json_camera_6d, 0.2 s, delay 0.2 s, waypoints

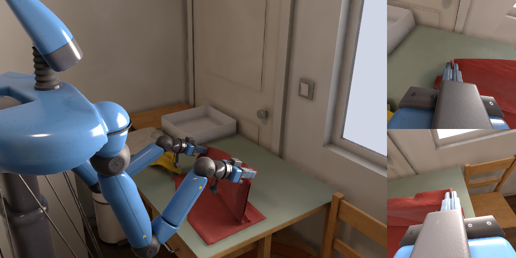R 214 167 1413, 79 16 59, 51 34 -79, 4. L 48 99 1795, 79 16 59, 51 34 -79, 4. Base. Camera 949, -2 -91 -41
{"right": {"position": [0.214, 0.167, 1.413], "rotation": [0.326, -0.926, -0.191, 0.512, 0.343, -0.788], "gripper": 0.004}, "left": {"position": [0.048, 0.099, 1.795], "rotation": [0.323, -0.927, -0.192, 0.515, 0.342, -0.786], "gripper": 0.004}, "base": [0.000, 0.000, 0.000]}

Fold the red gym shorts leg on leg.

{"right": {"position": [0.253, 0.127, 1.428], "rotation": [0.236, -0.938, -0.254, 0.513, 0.342, -0.788], "gripper": 0.002}, "left": {"position": [0.068, 0.084, 1.804], "rotation": [0.233, -0.938, -0.256, 0.514, 0.343, -0.786], "gripper": 0.002}, "base": [0.001, 0.000, 0.000]}
